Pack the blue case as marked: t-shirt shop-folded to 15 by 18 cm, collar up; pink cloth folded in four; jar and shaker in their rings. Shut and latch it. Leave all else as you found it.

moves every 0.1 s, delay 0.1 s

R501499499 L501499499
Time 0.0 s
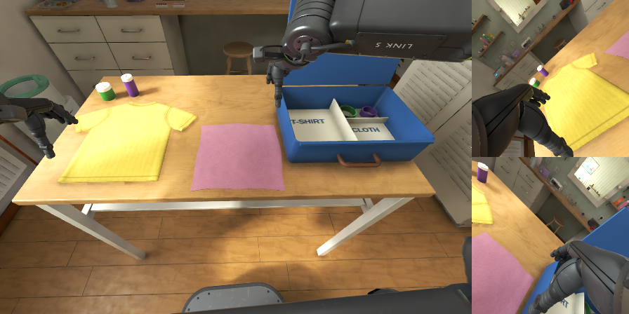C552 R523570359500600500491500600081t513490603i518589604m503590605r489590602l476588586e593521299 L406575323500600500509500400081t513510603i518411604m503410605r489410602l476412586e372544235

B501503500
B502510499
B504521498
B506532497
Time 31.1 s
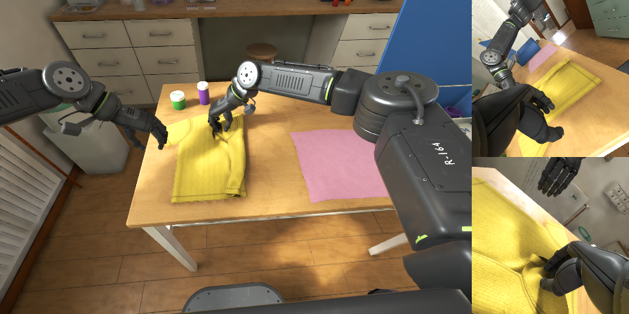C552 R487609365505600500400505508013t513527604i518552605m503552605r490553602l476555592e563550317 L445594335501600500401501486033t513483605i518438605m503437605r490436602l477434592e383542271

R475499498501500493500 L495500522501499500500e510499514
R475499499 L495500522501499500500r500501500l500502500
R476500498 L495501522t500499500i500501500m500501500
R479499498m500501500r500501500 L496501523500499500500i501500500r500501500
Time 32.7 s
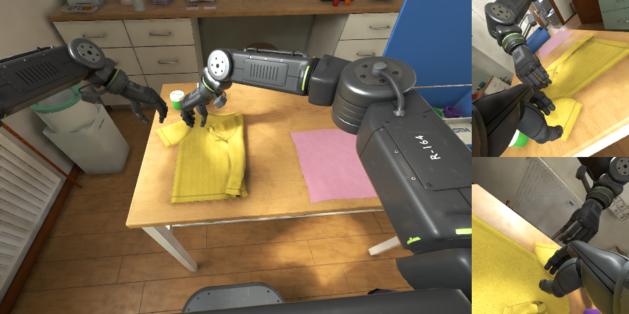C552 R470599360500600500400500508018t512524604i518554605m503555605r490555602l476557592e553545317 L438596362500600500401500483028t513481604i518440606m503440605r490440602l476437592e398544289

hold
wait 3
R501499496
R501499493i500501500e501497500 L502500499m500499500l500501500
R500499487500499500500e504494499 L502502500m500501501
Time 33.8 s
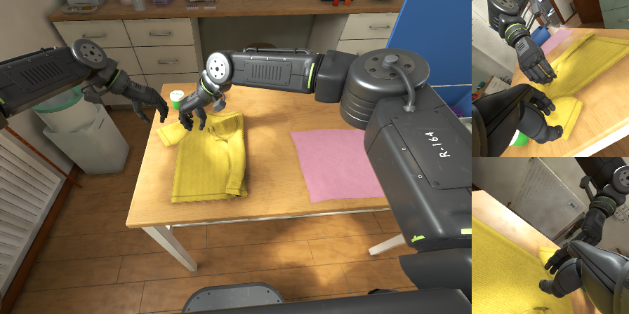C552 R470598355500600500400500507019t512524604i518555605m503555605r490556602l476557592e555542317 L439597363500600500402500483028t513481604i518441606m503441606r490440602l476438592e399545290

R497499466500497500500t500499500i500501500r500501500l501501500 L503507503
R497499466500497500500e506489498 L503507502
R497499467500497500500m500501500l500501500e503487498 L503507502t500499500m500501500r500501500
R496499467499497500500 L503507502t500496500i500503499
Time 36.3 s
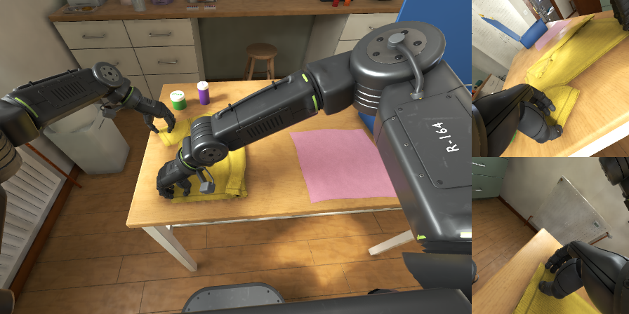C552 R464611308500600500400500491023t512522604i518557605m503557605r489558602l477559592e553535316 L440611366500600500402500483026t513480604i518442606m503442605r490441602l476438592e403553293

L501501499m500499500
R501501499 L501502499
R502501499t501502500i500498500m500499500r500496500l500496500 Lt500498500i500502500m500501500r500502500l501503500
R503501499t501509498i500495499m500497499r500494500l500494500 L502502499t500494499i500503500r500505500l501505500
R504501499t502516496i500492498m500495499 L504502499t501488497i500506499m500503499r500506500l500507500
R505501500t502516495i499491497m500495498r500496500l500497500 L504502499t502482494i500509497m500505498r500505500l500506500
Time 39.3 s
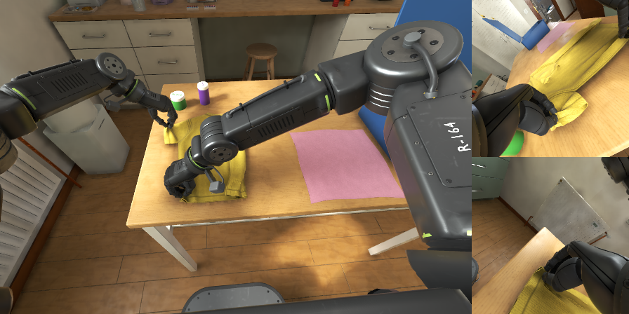C552 R468611308499600500400499491000t514536603i518548605m504547605r490543602l477544592e558534315 L445605366499600500402499482000t514462601i518451605m503454603r490455602l477453592e404549294

R506494499500500504500 L522479500500500504500
R507495499500500504500 L526479500500500505500
R508495499500500505500 L530481500499500506500
R508496499500500505500 L533483501499500507500
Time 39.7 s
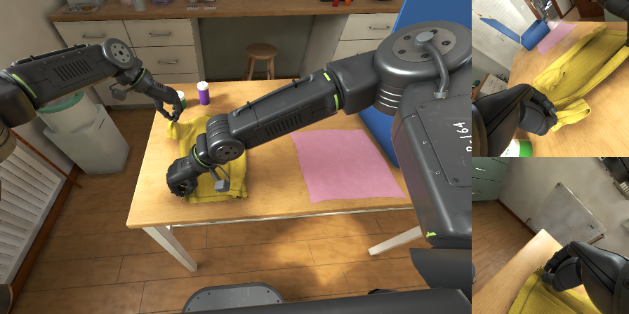C552 R469609309495600500401495491000t514536603i518548605m504546604r489542602l477544592e562534315 L451598366494600500402494482000t514462601i518451605m503454603r490455602l477453592e407544295

R509496499499500506500 L535487501499500507500e528485512
R509497499499500506500 L536489501500500508500
R509497499499500506500 L537493501500500508500
R509497499500500506500 L538496501500500508500
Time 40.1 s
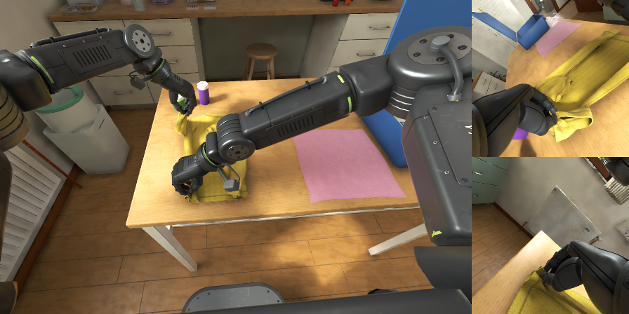C552 R472607309489599499401489491000t514536602i518548605m504546604r490542602l477544592e567536314 L462593367486599498403486482000t514462601i518451605m503454603r490455602l477453592e415538299

R509499499500500506500 L537501501500500508500
R509500499500500506500 L535505501500500508500
R508501498499500505500 L532508501500500507500
R507501499499500505500 L529511500500500506500
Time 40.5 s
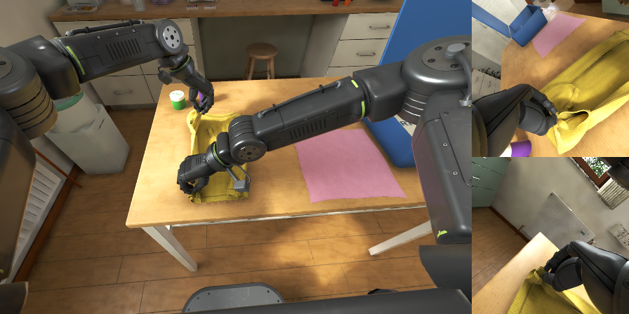C552 R474606309482598499402482491000t514536602i518548605m504546604r490542602l477544592e573538313 L474593368476597498404476482000t514462601i518451605m503454603r490455602l477453592e426536303

R506502499500500504500 L525513500500500505500
R505503499500500503500 L522515500500500505500e529506506
R504503498500500503500 L518516500500500504500
R503503498 L514517499500500503500
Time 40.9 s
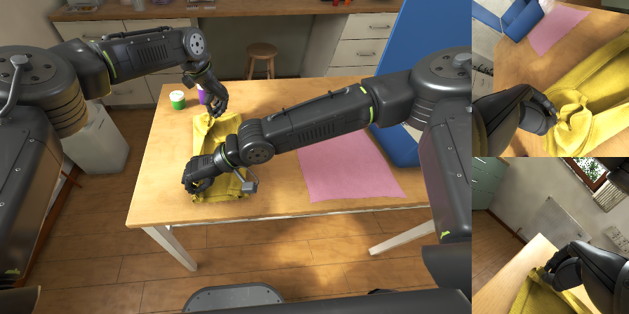C552 R476607309477597498403477491000t514537602i518548605m504546604r490542602l477544592e577540313 L483597369470595497406470483000t513462601i518451605m503454603r490455602l477453592e436538306

R502503498 L510517499500500502500
R501503498500500501500 L507517499
R500503498 L504515499
R500503498 L503513499
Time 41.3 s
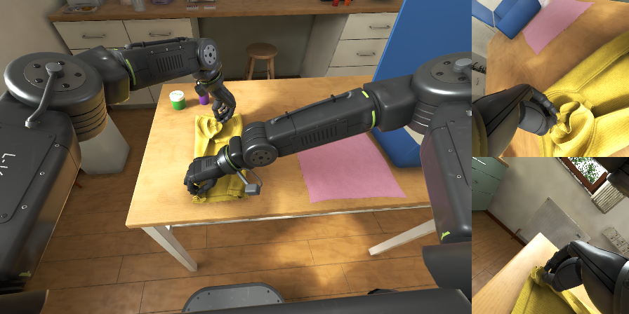C552 R477608309475597498404475491000t514537602i518548605m504546604r490542602l477544592e578542312 L486603369467594496407467483000t513462601i518451605m503454603r490455602l477453592e441541307

L501508499501500501500
hold
hold
hold
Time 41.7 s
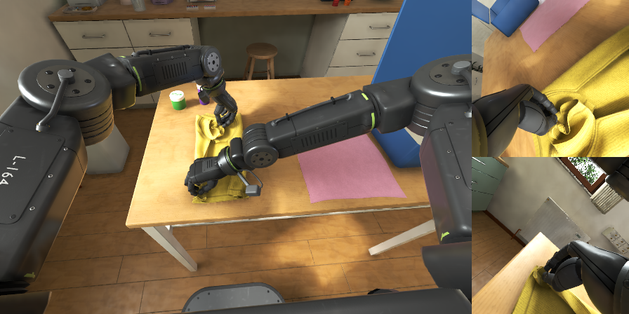C552 R477609309474597498404474491000t514537602i518548605m504546604r490542602l477544592e578543312 L487607369466594497408466483000t513462601i518451605m503454603r490455602l477453592e442543307

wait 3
R498500498e497498501 L498499499
hold
hold
Lt501492497
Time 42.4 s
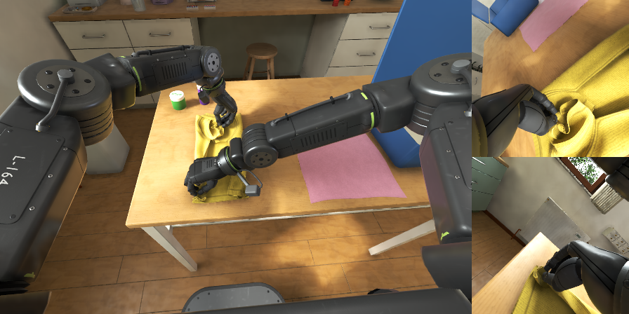C552 R477609309474597498404474491000t514537602i518548605m504546604r490542602l477544592e578542312 L487607369466594497408466483000t513462601i518451605m503454603r490455602l477453592e442543307

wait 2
Lt501492497i499509497r500501500l500501500
hold
Lm500501500
Lt501491496
Li499510497
Lm500502500
Lr500501500
Lt502491496l500501500
Li499510496
Lm500502499r500501500
hold
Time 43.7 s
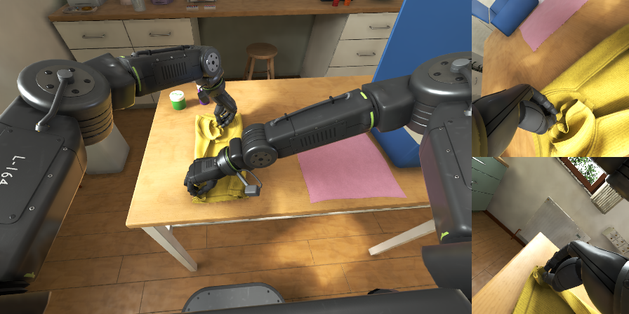C552 R477609309474597498404474491000t514537602i518548605m504546604r490542602l477544592e578542312 L487607369466594497408466483000t512460601i517452605m503454604r490457602l476455592e442543307

hold
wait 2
R500500498 L502499498
R501500498500500499500 L504499498
R503500498500500498500 L507499498
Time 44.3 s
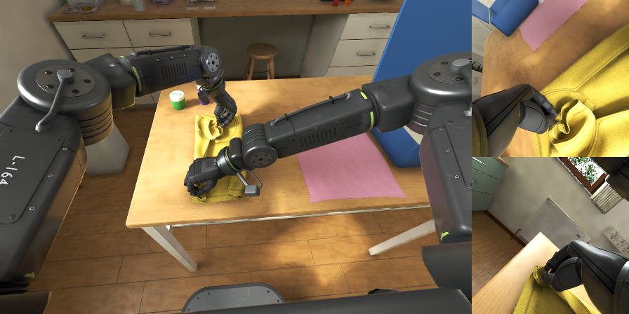C552 R477609309474597498404474491000t514537602i518548605m504546604r490542602l477544592e578542312 L487607369466594497408466483000t512458600i517454604m503455604r490457602l476455592e442543307

R503500499 L508500498
R504500499500500497500 L509500498
R503500499501500497500 L509500499t501506504i501502501m500503501r500504500l501505500
R503499499 L509499499
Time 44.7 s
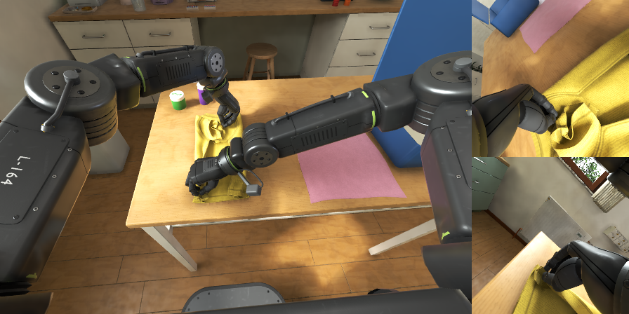C552 R478609309476597498403476491000t514537602i518548605m504546604r490542602l477544592e578541312 L490607369466594497408466483000t512458600i517454604m503455604r490457602l476455592e444543307

R502499498501500498500 L507499499t501509503i500499500m500497501r500495500l500499500
R502499498500500498500t500508497i499492497m500498499r500502500l500501500 L505499498500500499500m500496500r500490501l500493500
R501499498500500497500t499499500i499497499m500501500r500505500l500505500 L503499498500500498500r500493500l500493500
R500499498500500497500t498494502i500501500m500503501r500507500l500506500 L502499499500500497500t500503500i500498500m500497500r500496499l500493500
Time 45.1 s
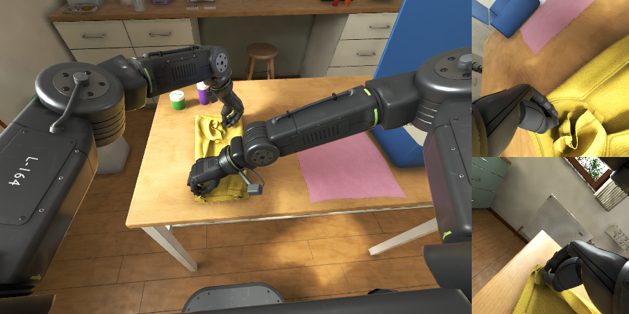C552 R479609309479598498403479491000t514536602i518548605m504546604r490542602l477544592e578540312 L492607369466594497408466483000t513467604i517454605m503454605r490455603l477456592e446544307

R499499499500500497500t498491502i500502500m500505501r500507500l500507500 L502499499500500497500t500504500i500497500m500497500r500497499l500495500
R499499499500500497500t499491502i500504500r500505500l500505500 L502499499500500497500l500496500
R500499499500500497500t500495500i500503500r500503500 L502499499500500497500t500503500i500497500m500497500r500497500l500497500
R501499498501500497500t500497500i500503500m500502500r500503500l500503500 L501498499501500497500l500498500
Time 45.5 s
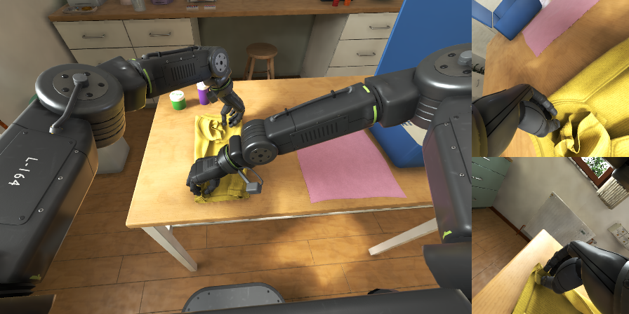C552 R479609309482598498402482491009t512528605i518550605m504550605r490550602l477552592e577539312 L493607369469595497407469483007t512471604i517451605m503450605r490450602l477449592e446545307

R501499498501500497500m500502500r500503500l500503500 L501498498501500497500t500503500i500497500m500497500r500497500l500497500
R501499498501500496500t500498500i500502500m500503500r500503500l500503500 L501498498501500497500
R501499499t500498500i500502500m500503500r500503500l500503500 L501499499500500497500t500503500i500497500m500497500r500497500l500497500
R502499499500500497500t500497500i500503500m500503500r500503500l500503500 L501499499500500497500
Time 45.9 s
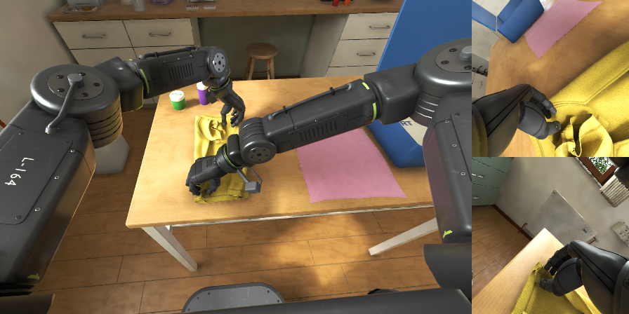C552 R480609309486599499401486491015t513526604i518553605m504553605r489554602l477555592e576537312 L494606369472596498406472482013t512474604i517448605m503447605r490447602l477445592e444545307

R502498499500500497500 L501499499500500497500t500503500i500497500m500497500r500497500l500497500
R503498499500500496500t500497500i500503500m500503500r500503500l500503500 L500498498500500497500r500498500
R505499499501500496500 L500498498500500497500t500503500i500497500m500497500r500497500l500497500
R513499499501500494500 L500498498500500497500
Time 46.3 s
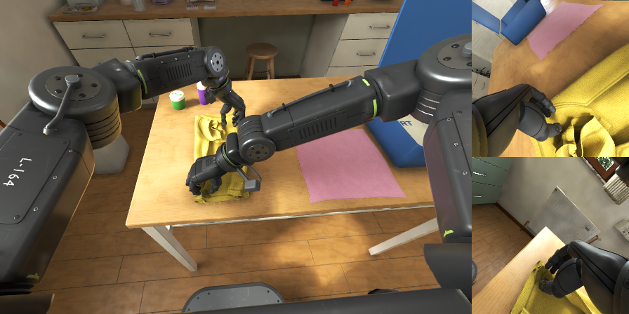C552 R481608309490599499401490491021t512522604i518556605m504556605r489557602l476558592e575536312 L494606369476597497405476482020t512477604i517445605m503444605r490444602l477442592e443545307

R521499500501501492500 L500497499501500496500
R522495500500502492500 L500494498501500494500
R519491500500504494500e511486493 L500489498501500492500e490496498
R513482500500506497500e510482491 L499482496501500491500
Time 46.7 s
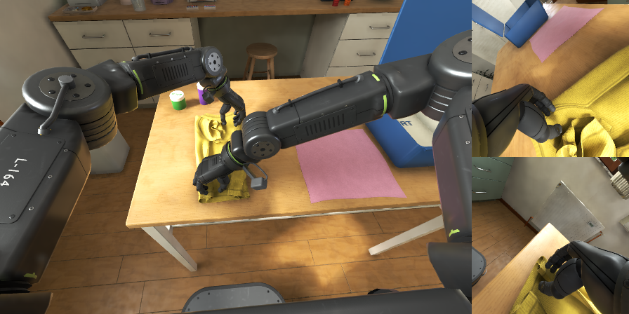C552 R487608310497600500400497492024t512521604i518558605m504558605r489558602l476560592e578534311 L495605369480598498404480482023t512478604i517443605m503442605r490442602l477441592e441546307

R509475500500507499500 L499477497501500490500
R504478499500506500500 L499481496
hold
hold
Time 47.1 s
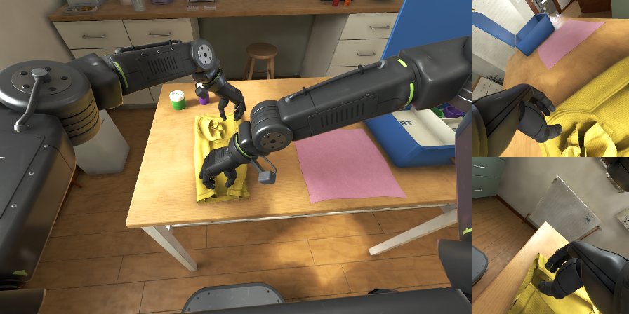C552 R491601310499600500400499499024t512521604i518558605m504558605r489558602l476560592e582527308 L495599369490600499402490482023t512478604i517443605m503442605r490442602l477440592e436543306

R500499499
hold
hold
R500499499 L498499498500500499500
R501499499 L497500498500499499500i500499500r500501500
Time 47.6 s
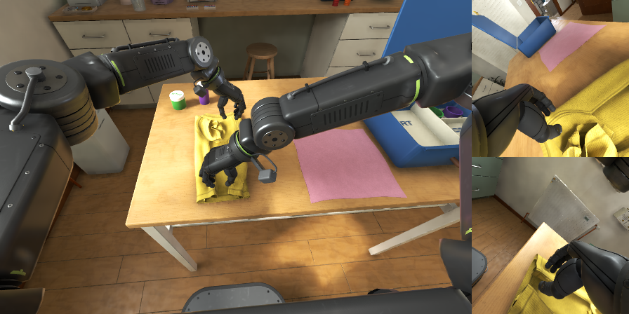C552 R491600310499600500400499500024t512521604i518558605m504558605r489558602l476560592e582527307 L495598369491600499402491482023t512478604i517443605m503442605r490442602l477440592e435542306

R501500499500501500500 L495500497t501496500i500502500m501501500
R502500499500502500500 L492500496500498498500t500499500i500501500m501502500l500501500
R503500499500502500500 L489499496500498498500t501496500i500502500r500501500
R504499499500503500500t500499500i500501500m500501500r500501500 L486499495500497497500t500500501m500502500r500502500l500502500
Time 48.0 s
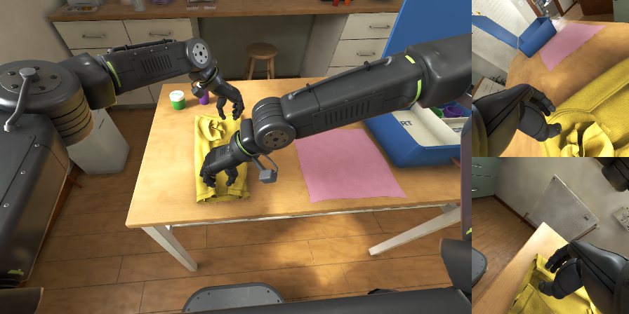C552 R491600310499600500400499501024t512521604i518558605m504558605r489558602l476560592e582527307 L494599368492600499402492481021t513476604i517443605m504443605r490443602l477441592e433542306

R505499499499504500500 L483499494501497497500t500498500i500501500m500501500
R505500499499504500500l500501500 L481499493501496496500t501492498i500505499m500502499r500502500l500502500
R506500499499504500500 L479499493501496496500t500499500i501500500m499500500
R506500499499505500500t500499500i500501500 L478499493500496495500t500495499i500502500m500501500r500502500l500502500
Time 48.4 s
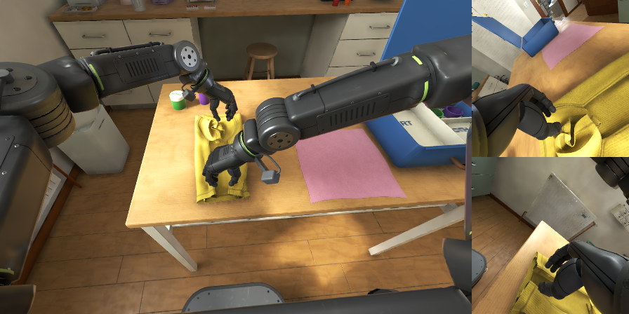C552 R493600310499600499400499505025t512521604i518558605m504559605r489559602l476560592e584526306 L489599367496600500403496478016t513473604i517445605m504445605r490445602l476443592e425542304

R507500500499505500500 L477500494500497495500t499503501i500500501
R507500500499505500500m500501500r500501500l500501500 L476502494500498494500t500499500i500501500r500502500l501502500
R507499500499505500500 L476504494500499494500t501493498i500504499m500502499r500501500e477508490
R506499499499505500500t500499500 L478507495500500493500t500501500i500501500m499500500e480511491
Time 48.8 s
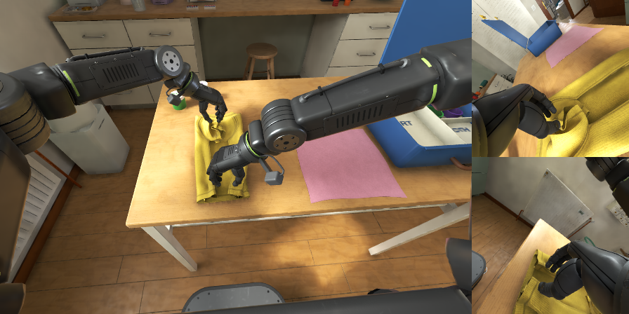C552 R495600311499600498401499510027t512520604i518559605m504559605r489559602l476561592e586526305 L481599365502600500403502474013t513472604i518447605m504446605r490447602l477445592e416544301

R506499499500505500500 L485511496t500496499i500503499m500501500e488512495
R506500499500505500500i500501500m500501500r500501500l501501500 L492516497500500497500t499505502i500499501m500501501e494512497
R507500500499505500500 L498517498
R507500499499505500500t501499500l500501500 L503516499500500502500
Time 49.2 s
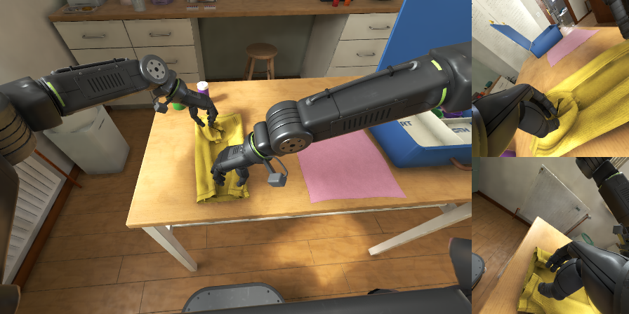C552 R497600311499600498401499516028t512519604i518560605m503560605r489560602l477562592e589526304 L476602364508600501404508474008t513469603i518449605m503447605r490447602l477446592e411547298

R507500499499505500500 L511511500500500505500t500502500
R507500499499504500500i500501500l500501500 L519506500500500507500
R507500500499504500500t500499500 L523502501500500508500
R507499500499505500500m500501500r500501500 L525501502500500509500
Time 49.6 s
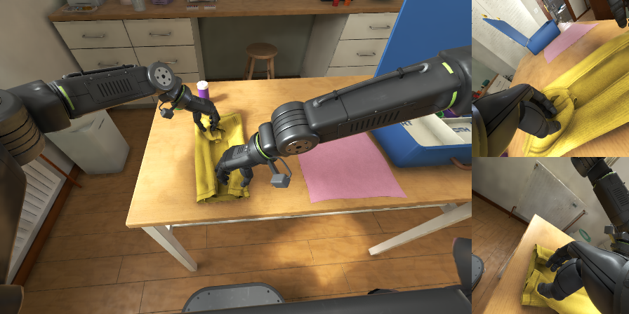C552 R499600311498600496402499522030t513518604i518560605m503561605r489561602l477563592e591526303 L478607364504600500404504474013t512473605i518448606m503448605r490447602l477446592e414548300

R507499500499505500500 L524500502499500509500
R507499499499505500500t500499500l500501500 L524500502499500509500
R507500499499505500500 L524499502500500509500
R506500499500505500500t500499500i500501500m500501500r500501500 L524500501500500508500e532492508
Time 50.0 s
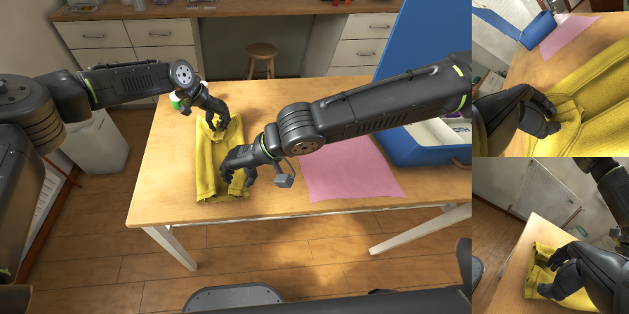C552 R502600311498600495404500527031t513518604i518561605m503561605r489562602l477563592e593527301 L486607365494600499404494474013t512474604i518448606m503448605r490447602l477446592e423545303

R506500500500505500500 L525500501500500506500
R506500499499505500500t500499500l500501500 L525499502
R507500499499505501500 L524499503
R506500499499504501500t500499500i500501500 L522499502
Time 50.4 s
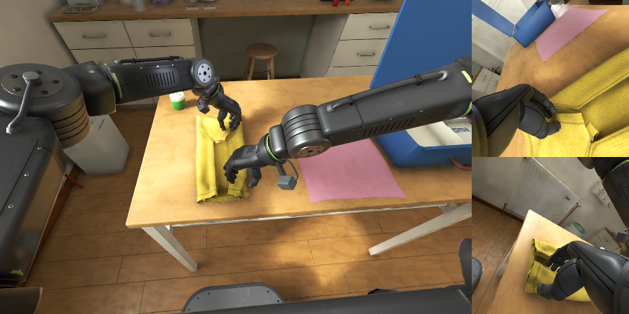C552 R504600311498600494406500533033t513517604i518562605m503562605r489563602l477564592e596528300 L494608366486599498404486474013t512474604i518448606m503448605r490447602l477446592e433544306

R506499500499505500500 L515498500501499498500
R506499500499505500500t500499500m500501500r500501500l500501500 L508495498501498496500t500501500i500499500m500499500r500499500l500499500
R506499499499505500500 L501490496501496494500
R506500499500504500500e506499495 L498485494501496493500t500502500i500498500m500498500r500498500l500498500
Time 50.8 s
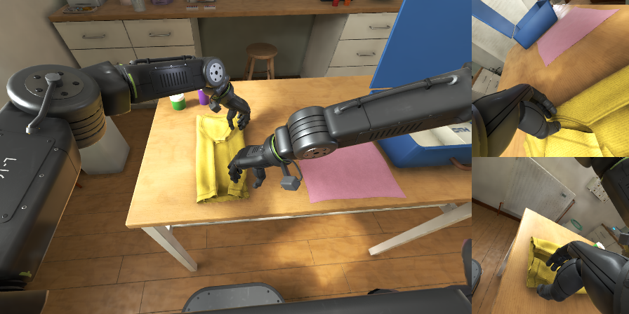C552 R506600311497600493408499538034t512516604i518563605m503563605r489563602l477565592e598529298 L500607367488599498405488473013t512474604i518448606m503448605r490447602l477445592e437544307

R505500499500504500500 L497482492501496493500r500499500
R504500499500504500500 L497481491501496493500r500499500
R504499499 L497482492501497494500e484490495
R503499499499502500500 L497485493500497496500e489490496
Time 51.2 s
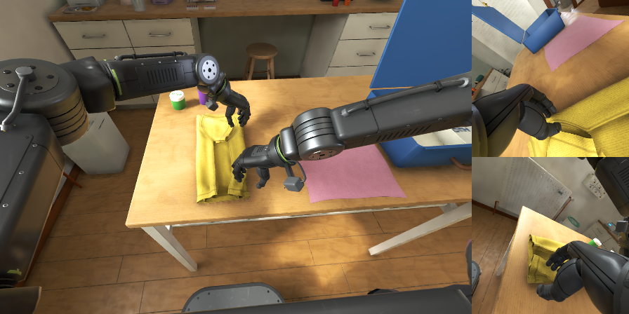C552 R508600312496600493410499543035t512516604i518563605m503563606r489564602l477565592e600528297 L500602365495600500405495468017t512475604i518446606m503446605r490445602l477444592e431541305

R502499500499502500500 L497488494500498497500e492492497
R501500500 L498492495
L498495497
L499498498500500499500
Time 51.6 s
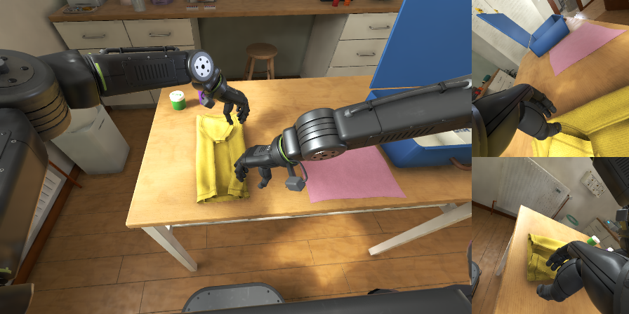C552 R509600312496600492411500545035t512516604i518563605m503563606r489564602l477565592e601529296 L499598363500600500406500466017t512476604i518446606m503446605r490445602l477444592e428538304

hold
hold
hold
hold
Re499499503 Le502499501
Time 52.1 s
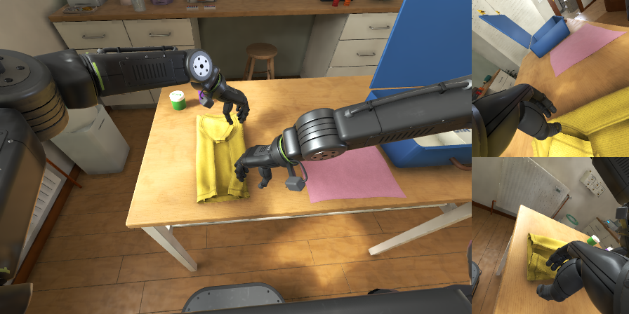C552 R509600312496600492411500545035t512516604i518563605m503563606r489564602l477565592e601529296 L499598363500600500406500466017t512476604i518446606m503446605r490445602l477444592e427538304

Re498497504 L499500499e502496502
R500500499e498495506 Le503494502
Re497495507 Le503493502
Re497494508 Le503492503
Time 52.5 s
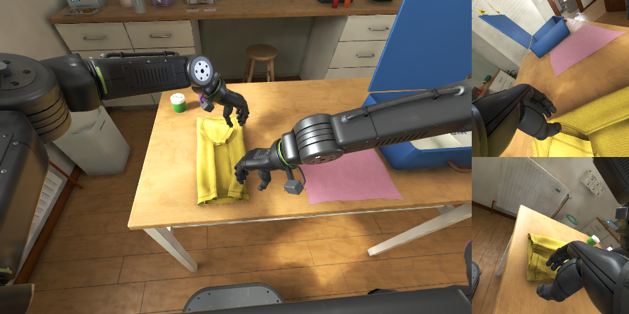C552 R509604312496600492411500545035t512516604i518563605m503563606r489564602l477565592e601532297 L499601363500600500406500466017t512476604i518446606m503446605r490445602l477444592e427540304

Re497494508 Le504492502
Re497494507 Le504491502
Re497495507 Le504491502
Re497495506 L500499499e505492501
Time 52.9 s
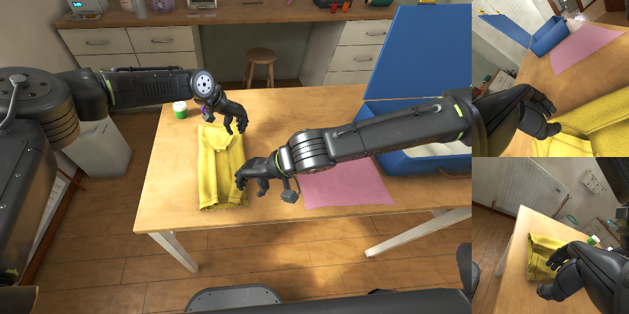C552 R509612312496600492411500545035t512516604i518563605m503563606r489564602l477565592e600537299 L499610363500600500406500466017t512476604i518446606m503446605r490445602l477444592e428545305

Re497496505 Le504493502
R499499498 L500499498
Re498497503 Le503496501
hold
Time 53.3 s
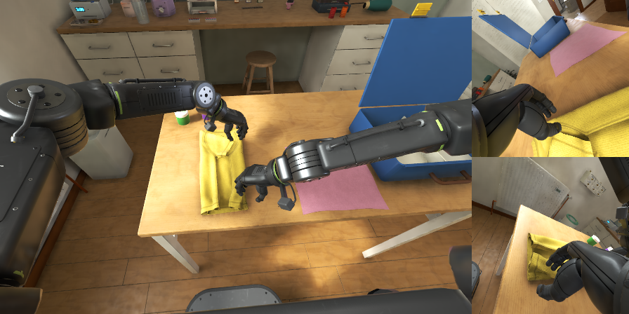C552 R509619312496600492411500545035t512516604i518563605m503563606r489564602l477565592e600543301 L499616363500600500406500466017t512476604i518446606m503446605r490445602l477444592e429549305

L499498499
hold
hold
R499499499500501500500 L497498498500499500500
R499499499500502500500t500499500i500501500 L495498495500498500500t500501500i500499500m500499500r500499500l500499500
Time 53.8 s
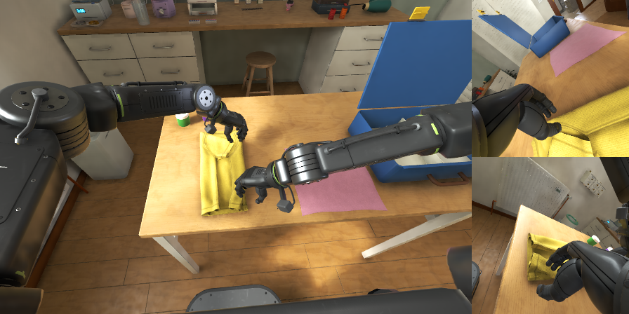C552 R509621312496600492411500545035t512516604i518563605m503563606r489564602l477565592e599544301 L499618363500600500406500466017t512476604i518446606m503446605r490445602l477444592e429550305

R499499499501503500500 L490498492499495499500
R499499499501504501500 L485497488499493498500t500502500i500498500m500498500r500498500l500498500
R498499498501506501500 L478497484499491498500
R497500498500508502500 L475497480498489497500t501502500i500498500m500498500r500498500l500498500
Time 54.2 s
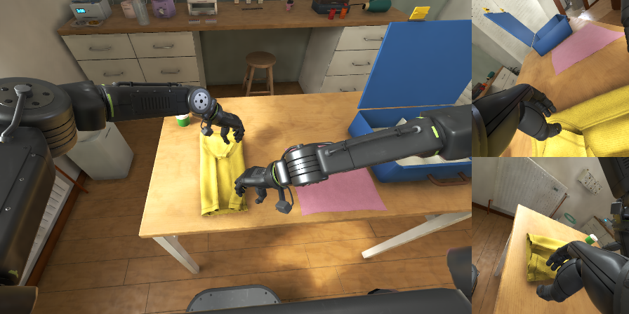C552 R509621312495600493412499548036t512515604i518564605m503563606r489564602l477565592e600545301 L496617360501600499408501460020t512477604i518444606m503444605r490444602l477442592e425548304

R497500498500510502500 L473497477498487497500
R497500498500510502500 L472497475497486497500t500502500i500498500m500498500r500498500l500498500
R497500499500510502500 L474498473497485497500r500499500
R497500499501510502500 L476498473497485497500t500502500i500498500m500498500r500498500l500498500
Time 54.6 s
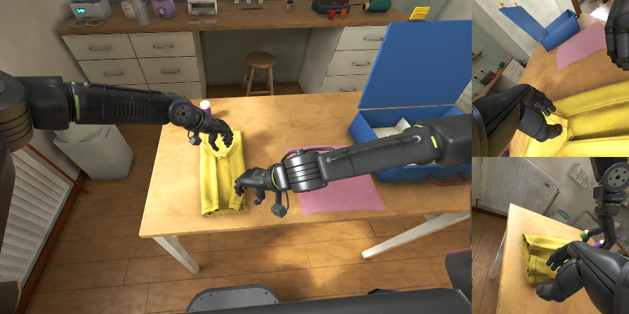C552 R508621311492599493418497558036t512515604i518564605m503563606r489564602l477565592e601550300 L487617353505600498415503447024t513479604i518442606m503442605r490442602l477440592e416540300

R497501498501511503500 L479499472497485497500r500499500e494466488
R497500498501511503500m500501500r500501500 L482499471497486497500t500502500i500498500m500498500r500498500l500498500e502463489
R498501498500510502500 L486500470496487497500m500499500e492481489
R497500499500509502500 L491500471496488496500t500501500i500500499m500501500r500501500l500500499e473509487
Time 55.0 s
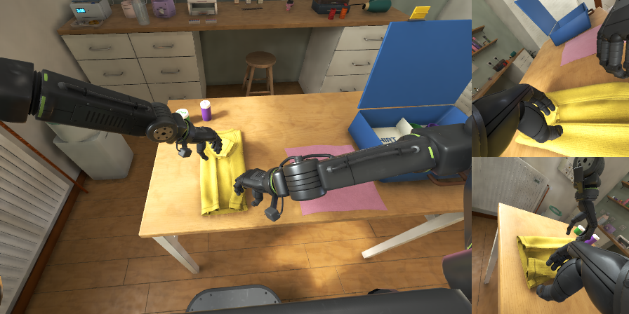C552 R507621311488599495426495567036t512515604i518564605m503564606r489564602l477565592e601554300 L480616344509600497426505433028t513481604i518440606m503440605r490440602l477438592e413528296

R497501498500509502500 L494500472497487496500t500502500i500499500m500499500r500499500l500499500
R496501499501510502500 L495501472499486497500t500501500i500500499m500500499r500499500l500499500
R497501498501510502500 L497501470500486498500t500502500i500498500m500498500r500498500l500498500
R497501498501510502500 L500501466501486498500t500501500i500499500m500499500l500499500
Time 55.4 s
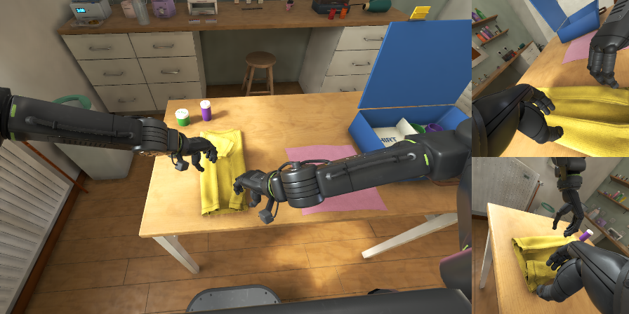C552 R506621311486599497434493575037t512515604i518564605m503564606r489564602l477565592e601558300 L479617335514599495437505422030t512482604i518440605m503440605r490439602l477437592e402534290

R497501498500510503500 L502503463501486498500t500502500i500498500m500498500r500498500l500498500
R497501498500511503500l500501500 L502505461502486498500t500501500i500499500m500499500r500499500l500499500
R497502499500511503500 L502507462502486498500t500502500i500498500m500498500r500498500l500499500
R497502499501511502500 L502508463501486497500t500501500i500499500m500499500r500499500e494527493
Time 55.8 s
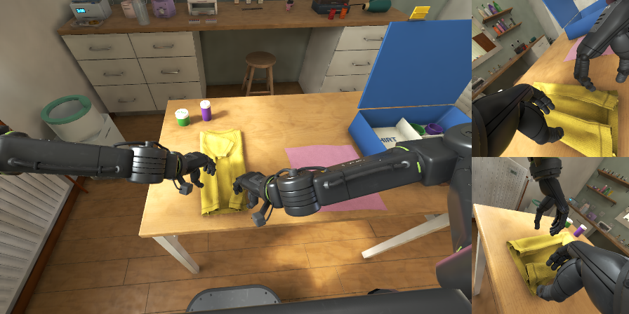C552 R505622311482598499444491582037t512515604i518564605m503564606r489564602l477566592e600562300 L479618323516599499451507413033t512484604i518438605m503438605r490437602l477435592e393546285

R497503499501509502500 L503509466501486497500t500502500i500498500m500498500r500499500l500499500
R497504498501507501500 L503510470501486497500r500499500l500499500
R497509499500505501500 L503513476501488498500
R497514500e493509503 L503517482500492499500
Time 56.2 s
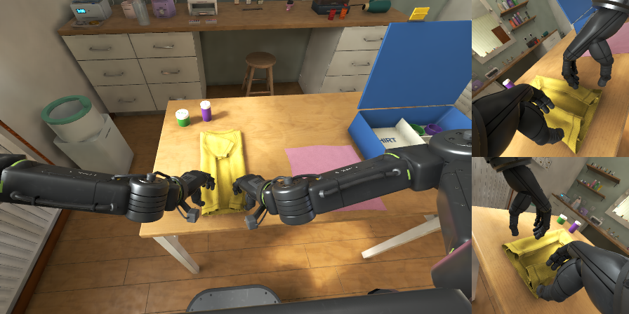C552 R504623311481598501453490588037t512515604i518564605m503564606r489564602l477566592e597566301 L480622312519598504466510406037t512485604i518436605m503436605r490436602l477434592e392556283

R497517500 L504519488
R498517500 L504521493500498500500
R499514500 L503518496
R499510499 L503514497
